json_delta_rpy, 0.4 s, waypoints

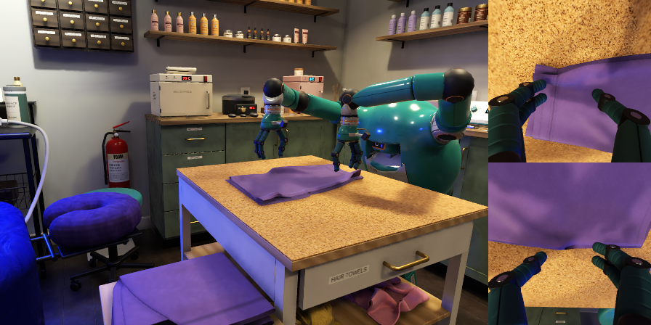R 679 -99 866, 1 0 -100, 100 0 1, 69, tips 0 -44 145, 12 42 146, -12 42 146. L 481 81 834, 1 0 -100, 100 0 1, 69, tips 0 43 146, 12 -43 147, -12 -43 147. Base. Camera 1409 848 1102, -53 -82 -22, -84 54 1

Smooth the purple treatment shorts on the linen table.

{"right": {"thumb": {"thumb_x": 0.0, "thumb_y": 0.1, "thumb_z": 0.0}, "index": {"index_x": 0.0, "index_y": -0.2, "index_z": 0.0}, "middle": {"middle_x": 0.0, "middle_y": -0.3, "middle_z": 0.0}}, "left": {"position": {"x": -0.5, "y": 6.7, "z": -7.0}, "thumb": {"thumb_x": 0.0, "thumb_y": -0.5, "thumb_z": 0.0}, "index": {"index_x": 0.0, "index_y": 0.0, "index_z": -0.4}, "middle": {"middle_x": 0.0, "middle_y": 0.5, "middle_z": -0.1}}, "base": {"forward": 0.0, "left": -0.1, "turn_left": 0.0}}
